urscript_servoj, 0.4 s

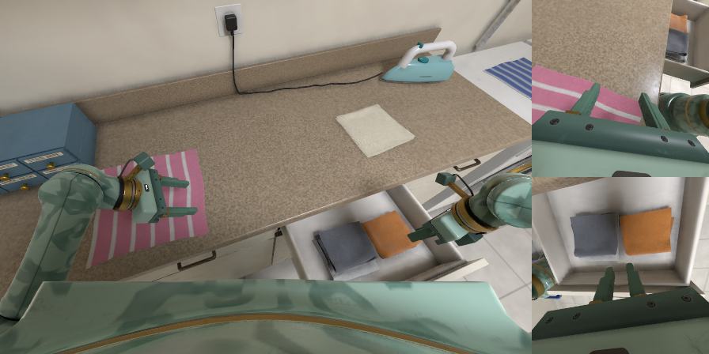R joints 67 91 -102 125 91 -61 27, 261 -378 941, 2 18 -98, 44 -89 -15, 22. L joints -9 29 2 131 90 -98 -13, 340 195 989, 31 -60 -74, -91 -42 -5, 69. Torso joints 439. Base. Head 0 58. Camera 105 0 1461, 53 0 -85, 0 -100 0
servoj([1.1685, 1.5866, -1.7853, 2.1883, 1.5857, -1.0623, 0.4655]) # right
rq_move(203) # right
servoj([-0.1520, 0.5102, 0.0267, 2.2824, 1.5658, -1.7157, -0.2241]) # left
rq_move(95) # left
set_torso([0.439])
set_base([0.000, 0.000, 0.0000])
set_head([-0.0005, 1.0133])

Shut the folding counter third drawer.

servoj([1.1698, 1.7571, -1.9240, 2.3155, 1.1791, -0.8662, 0.3417]) # right
rq_move(217) # right
servoj([-0.1501, 0.5140, 0.0275, 2.2878, 1.5694, -1.7183, -0.2165]) # left
set_torso([0.437])
set_base([0.000, 0.000, 0.0005])
